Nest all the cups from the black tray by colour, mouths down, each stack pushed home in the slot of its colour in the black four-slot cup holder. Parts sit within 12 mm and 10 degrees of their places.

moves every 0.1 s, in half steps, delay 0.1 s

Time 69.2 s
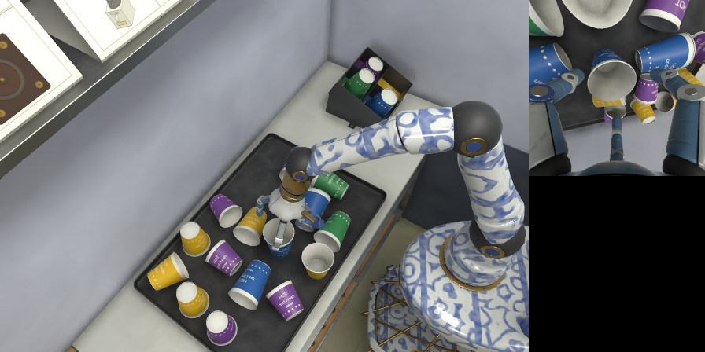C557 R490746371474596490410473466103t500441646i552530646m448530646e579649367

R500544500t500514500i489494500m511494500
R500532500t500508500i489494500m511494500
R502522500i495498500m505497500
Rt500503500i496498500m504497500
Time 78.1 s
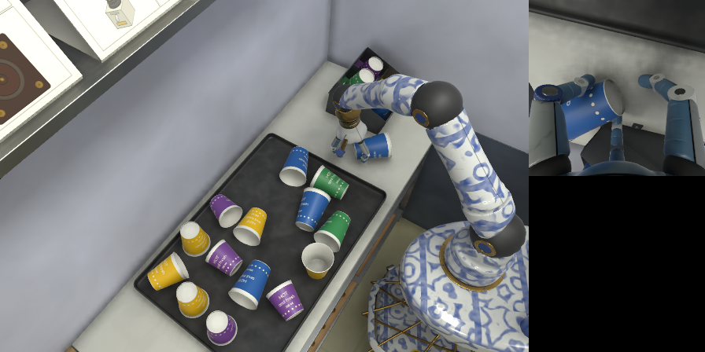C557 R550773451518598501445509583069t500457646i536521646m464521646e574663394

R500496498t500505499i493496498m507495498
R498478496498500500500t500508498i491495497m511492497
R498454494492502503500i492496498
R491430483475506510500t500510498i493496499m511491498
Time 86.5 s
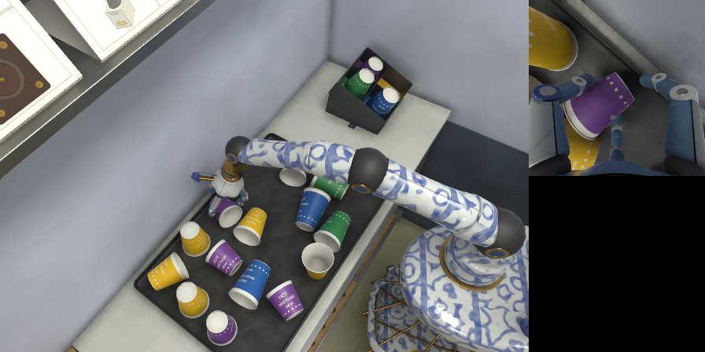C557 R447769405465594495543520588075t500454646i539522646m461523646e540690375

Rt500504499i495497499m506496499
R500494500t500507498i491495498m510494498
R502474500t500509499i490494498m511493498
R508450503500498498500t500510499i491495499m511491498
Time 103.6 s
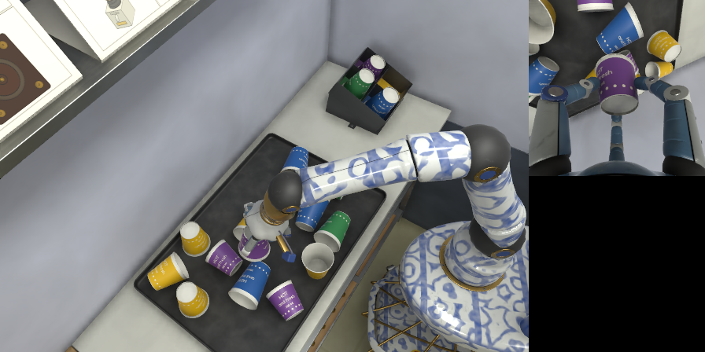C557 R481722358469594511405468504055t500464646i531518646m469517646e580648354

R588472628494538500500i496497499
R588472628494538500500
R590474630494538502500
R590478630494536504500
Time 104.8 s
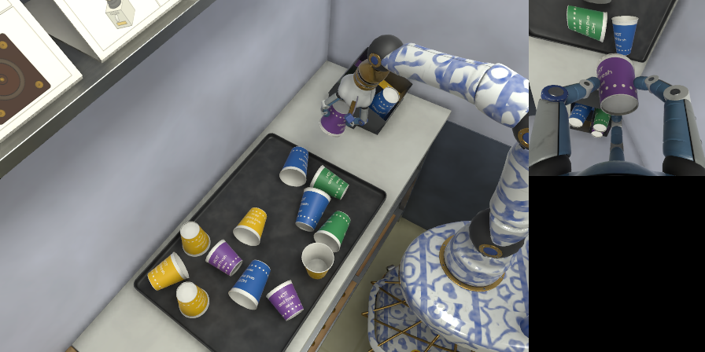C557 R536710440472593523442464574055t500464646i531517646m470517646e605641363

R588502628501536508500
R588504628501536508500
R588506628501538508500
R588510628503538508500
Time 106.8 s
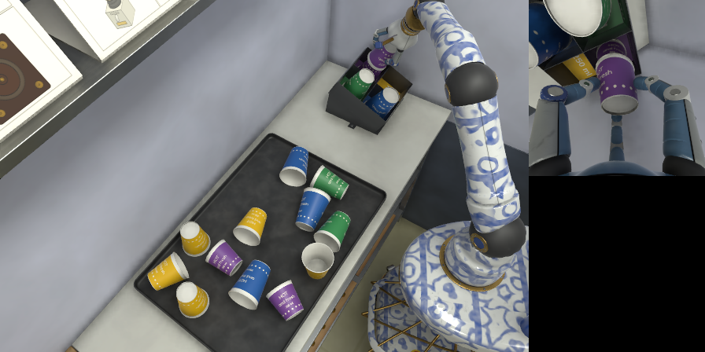C557 R578726512481588543504457590055t500465646i531517646m470517646e591661404

R479556514506498494500
R481554513i497498500
R485538511t500501500i499499500m501500500
R490526507500500500500t500499500i501500500m499500500
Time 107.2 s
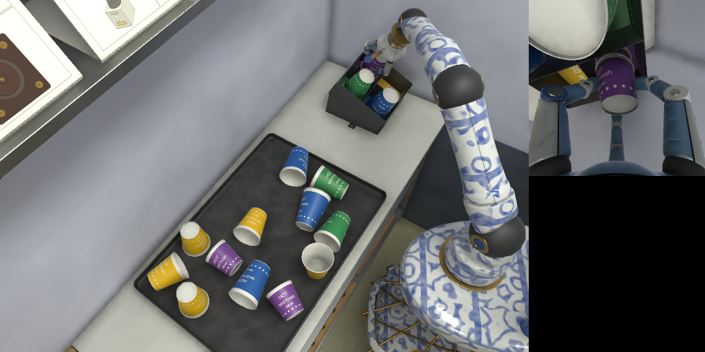C557 R574738515485587546501453589055t500465646i531517646m470517646e587665406

R494516504t500498500i501501500m499501500
R496510502t500498500i501501500m499501500
R498504502t500498500i502501500m498501500
Rt500495500i504502500m495503500
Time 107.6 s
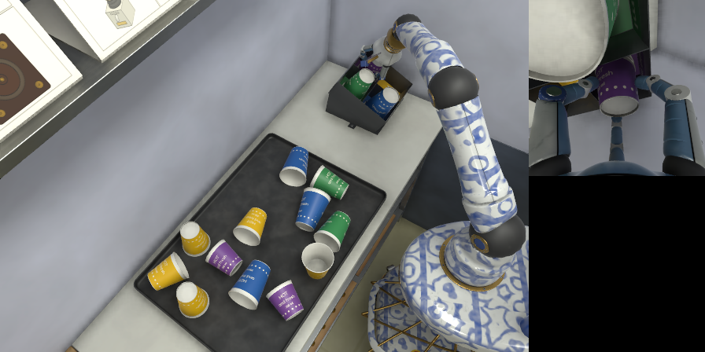C557 R572742516485588546501454589059t500462646i533519646m467519646e586667408

Ri504503500m495503500
Ri503502500
R502496498t500498501
R508478493
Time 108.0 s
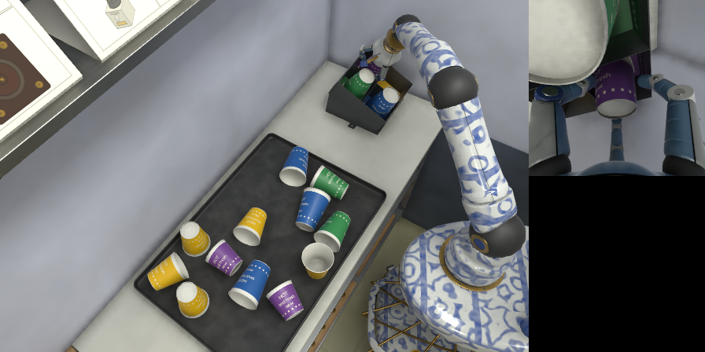C557 R572742516485587546501454589069t500458646i537521646m463521646e586667408

R515456487
R522432470498496500500
R520418450498490498500
R502434420496480494500
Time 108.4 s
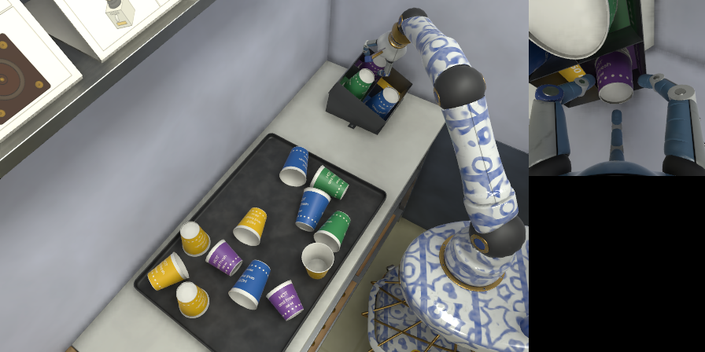C557 R575734513484587546500454589070t500457647i537521646m462522646e589662404

R478462391491466491500t500497500i503502500m498501500
R458492371489456489500t500493500i506504500m495503500
R448510363489452487500t500494500m495503500
R444518360489450485500
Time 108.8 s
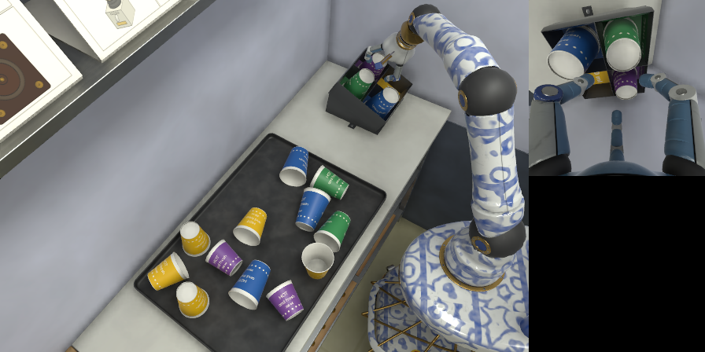C557 R571725491480590539478457588076t500454647i540523646m461523646e594651388

R441520358489448485500
R441520356491446485500
R441520356493446484500
R439518356495446484500
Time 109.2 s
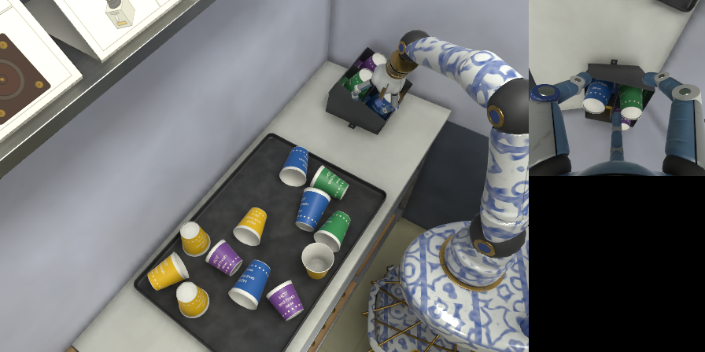C557 R560729461478594527443465575083t500450647i543525646m457525646e600644372

R439518358495446484500
R441520358495446484500
R441520358497446484500
R441520356499444486500
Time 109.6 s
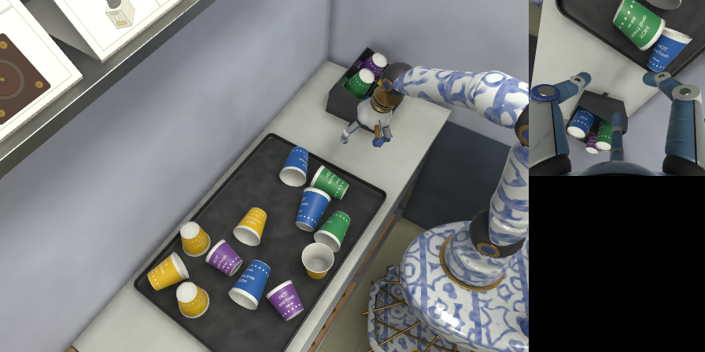C557 R547733431480597517416475548083t500450647i543525646m457525646e607641362

R441520356501444486500
R441518358501444486500
R439518354501444486500
R441520356503444488500
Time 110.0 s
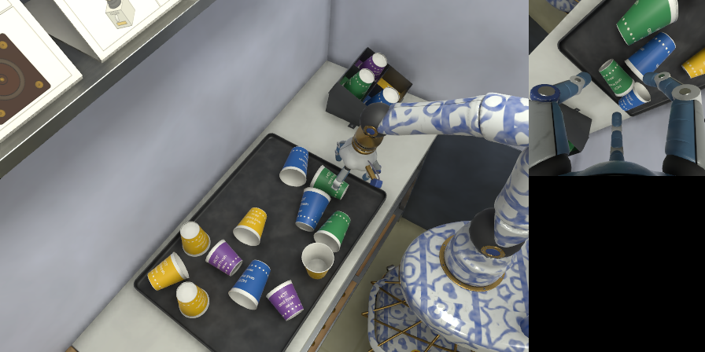C557 R535737401485598512402484510083t500450647i543525646m457525646e609641357

R441520356505444488500
R441520358505444488500
R439520356507444489500
R439520354507444491500
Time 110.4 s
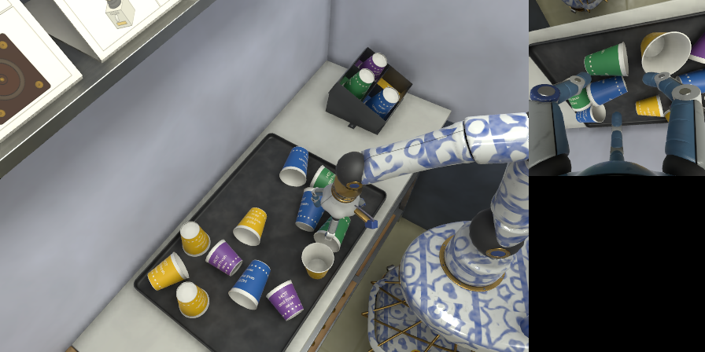C557 R523741371490599511405494470083t500450647i543525646m457525646e601641355

R441518356507444491500
R441520354510442493500
R441522356510442495500
R446526372510448495500
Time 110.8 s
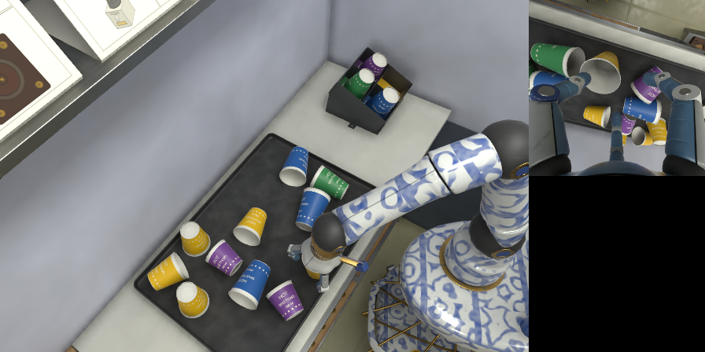C557 R511745341492599515425504434083t500450647i543525646m457525646e586645351

R454530393508456497500
R469532430504472500500
R483530465502486500500
R493518488500494502500
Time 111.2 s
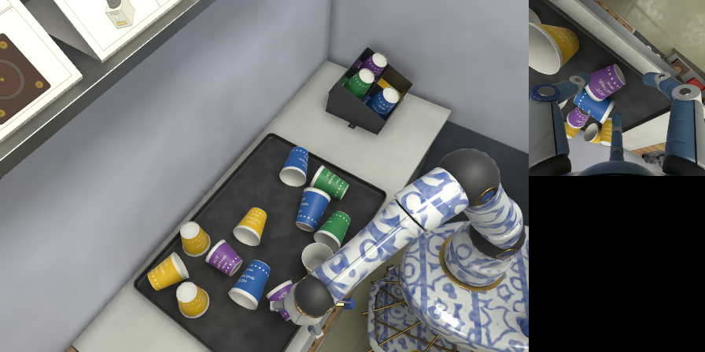C557 R502750320490598518447510416083t500450647i543525646m457525646e571653343

hold
R500500500
hold
hold
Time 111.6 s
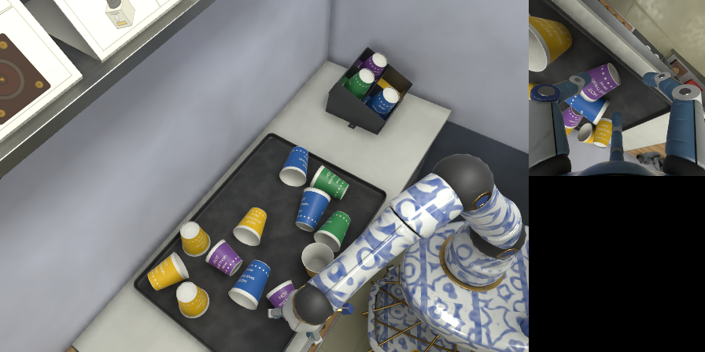C557 R501753317489598518450511414083t500450647i543525646m457525646e570654343

hold
R500514506
R499534512500500498500
R495550514
R493558513t500503500i498498500m503499500
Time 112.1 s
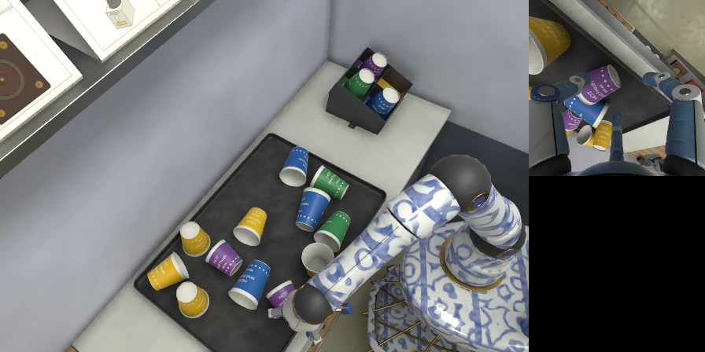C557 R501756318489598518450511414083t500450647i543525646m457525646e568655343

R495556512t500508500i493496500m507496500
R497552510t500502500i498499500m502499500
R497538508t500505499i493496499m507496499
R496524504t500504500i497498500m503498500
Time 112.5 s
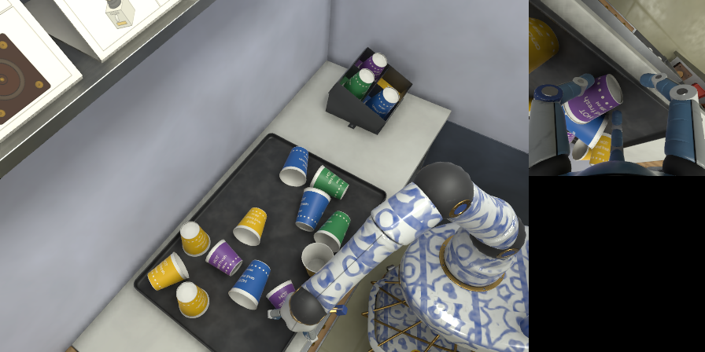C557 R500768321490598518450511414074t500455647i539523646m461523646e563659342

Rt500505500i496498500m504497500
R500504500t500501500i500500501m500500501
Rt500503499i496498499m505497499
Rt500506498i492495498m509495498
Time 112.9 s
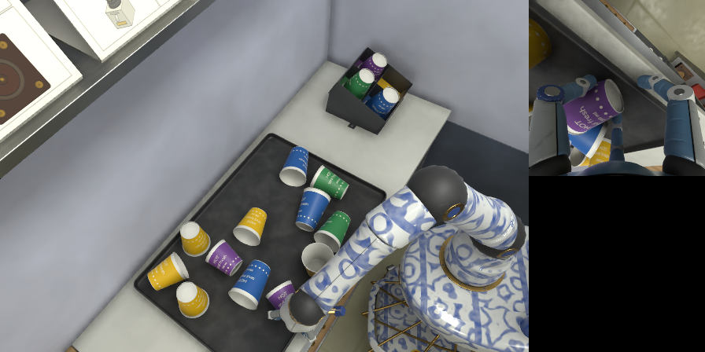C557 R499772321490598518450511414067t500459647i536521646m464521646e561660341

R500494500t500508498i489494497m511493497
R500474502m509493498
R502448506500504498500t500510499i493496499m509491498
R512406529495514488500m508490498
